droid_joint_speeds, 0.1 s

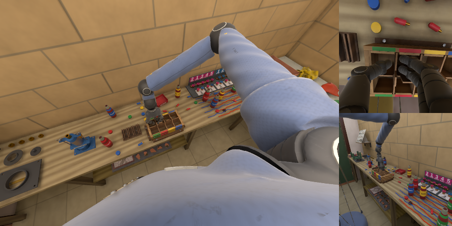R joints 84 20 -119 109 -64 -16 -100, 593 -32 898, 1 -3 -100, 14 -99 4, 17, tips 0 -21 177, 15 19 178, -15 19 178. Torso joints 927. Base. Head -15 57. Camera 126 -22 1729, 52 -14 -84, -26 -97 0

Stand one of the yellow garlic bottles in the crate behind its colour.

[0.21, -0.04, 0.03, 0.13, -0.15, 0.19, 0.26, 0.77, 0.000, 0.000, 0.000, 0.000, 0.000, 0.000, 0.000, 0.000, 0.000, 0.010, 0.000, 0.000, 0.00, 0.00, 0.00]
